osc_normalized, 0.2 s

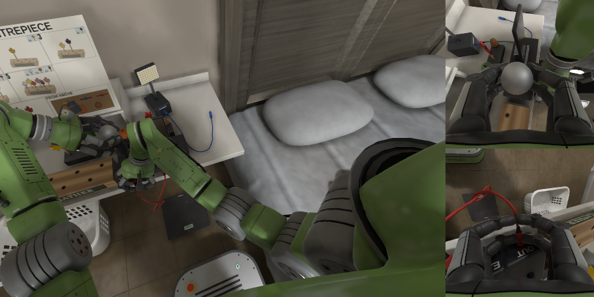R 469 157 25, -2 42 -91, 6 90 42, 0, tips 18 -12 131, 18 2 131, -18 10 131, -18 -11 131. L 550 147 191, 12 -68 -72, -99 -14 -3, 20, tips 19 15 144, 18 -21 146, -18 -29 145, -18 22 145. Base. Camera 99 -25 672, 52 -20 -83, -36 -93 0

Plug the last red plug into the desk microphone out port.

[-0.005, 0.001, 0.002, 0.000, 0.000, 0.000, 1.00, 0.000, 0.000, 0.000, 0.000, 0.000, 0.000, 0.000, 0.000, 0.000, 0.000, 0.000, 0.000, -0.002, 0.000, 0.001, 0.000, 0.000, 0.000, 0.92, 0.000, 0.000, 0.000, 0.000, 0.000, 0.000, 0.000, 0.000, 0.000, 0.000, 0.000, 0.000, 0.002, 0.000, -0.001]
